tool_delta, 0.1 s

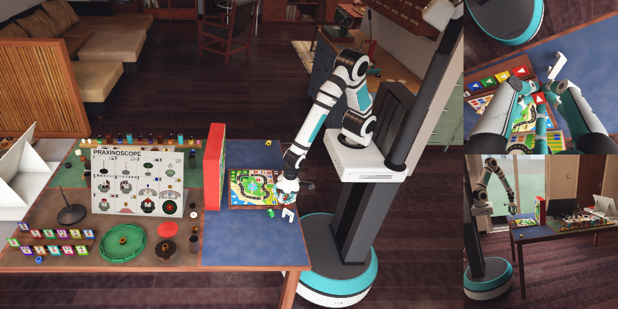R 261 1005 1001, -2 100 9, -96 1 -29, 19, tips 0 -17 145, 13 -3 145, 9 10 144, -13 18 145, -18 -6 147. Base. Camera 1880, 1 60 80, 100 -2 0

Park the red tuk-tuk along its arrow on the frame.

R486487503501498448485t500509495i487498493m489497495r508484491l520507487 B500500500
